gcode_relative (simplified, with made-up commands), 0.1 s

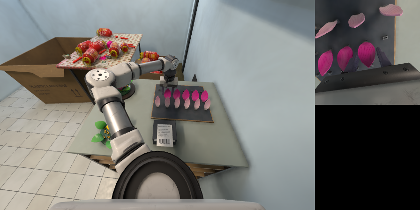R 781 -69 60, 0 1 -100, 9 100 1, 52. Base. Head 0 50. Camera 247 0 568, 64 0 -77, 0 -100 0

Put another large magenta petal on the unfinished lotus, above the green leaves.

G91 G1 X0.0 Y0.0 Z0.0 A0.0 B0.0 C0.0 S45.7
